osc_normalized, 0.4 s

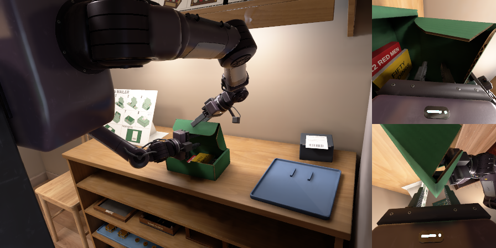R 610 -46 991, -17 77 -61, -96 2 28, 53. L 609 -37 916, 95 -27 -16, 15 -6 99, 35. Base. Camera -259 -533 1368, 79 50 -35, 49 -86 -12

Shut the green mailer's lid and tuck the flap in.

[-0.013, -0.003, -0.007, 0.010, -0.067, 0.000, 0.40, 0.000, 0.000, 0.000, 0.000, 0.000, 0.000, 0.84, 0.000, 0.000, 0.000]
